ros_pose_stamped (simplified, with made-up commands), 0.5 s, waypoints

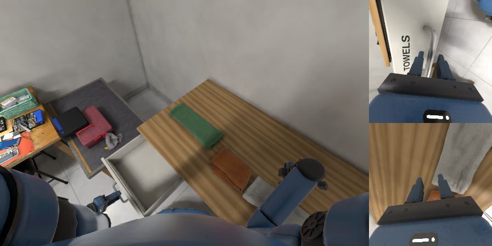R 319 -446 933, 13 -15 -98, -94 28 -17, 38. L 244 403 696, 61 -56 -56, -41 38 -83, 35. Base. Head 3 54. Camera 102 4 1652, 58 3 -81, 5 -100 0
right_pose: {position: {x: 0.3195, y: -0.4456, z: 0.9333}, orientation: {x: -0.590, y: 0.801, z: -0.101, w: 0.008}}
right_gripper: {position: 0.0377}
left_pose: {position: {x: 0.2440, y: 0.4025, z: 0.6956}, orientation: {x: -0.355, y: 0.809, z: -0.428, w: 0.189}}
left_gripper: {position: 0.0349}
base: {forward: 0.0000, left: 0.0000, turn_left: 0.000}
head: {pan: 0.051, tilt: 0.950}

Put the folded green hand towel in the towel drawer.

right_pose: {position: {x: 0.3197, y: -0.4457, z: 0.9332}, orientation: {x: -0.590, y: 0.801, z: -0.101, w: 0.008}}
left_pose: {position: {x: 0.2295, y: 0.4158, z: 0.7090}, orientation: {x: -0.355, y: 0.810, z: -0.427, w: 0.189}}
left_gripper: {position: 0.0348}
base: {forward: 0.0003, left: -0.0001, turn_left: -0.001}
head: {pan: 0.050, tilt: 0.950}
